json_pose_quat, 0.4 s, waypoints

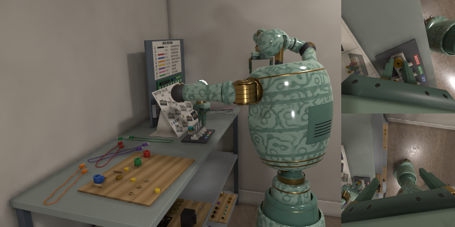R 408 -236 332, 0 0 -100, -57 -82 0, 110. L 509 147 65, 0 -1 -100, -100 -1 0, 25. Base. Camera -852 1180 537, 83 -50 -23, -53 -85 -6
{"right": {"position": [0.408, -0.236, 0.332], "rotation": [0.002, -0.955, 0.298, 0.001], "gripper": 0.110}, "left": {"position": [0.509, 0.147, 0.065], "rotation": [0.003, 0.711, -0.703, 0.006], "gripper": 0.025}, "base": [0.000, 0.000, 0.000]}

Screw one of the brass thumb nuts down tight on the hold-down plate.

{"left": {"position": [0.509, 0.148, 0.066], "rotation": [0.002, 0.752, -0.659, 0.005], "gripper": 0.040}}
